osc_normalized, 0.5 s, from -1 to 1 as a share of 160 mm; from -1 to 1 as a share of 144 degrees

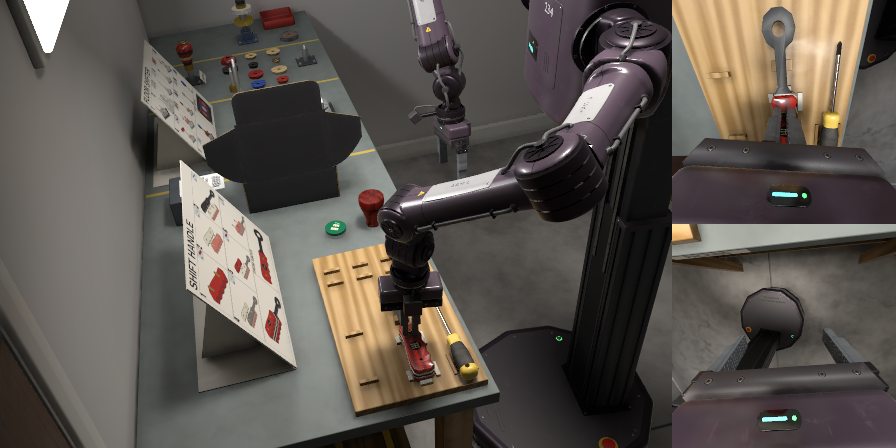R 253 -208 933, 0 18 -98, 17 -97 -17, 110. L 442 282 917, 3 -1 -100, -100 2 -3, 8. Base. Camera 553 1126 1851, 0 -79 -62, -99 8 -10

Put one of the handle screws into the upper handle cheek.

[0.000, 0.000, 0.000, 0.000, 0.000, 0.000, -1.00, -0.002, 0.005, -0.002, 0.001, -0.004, -0.418, 0.99, 0.000, 0.000, 0.000]
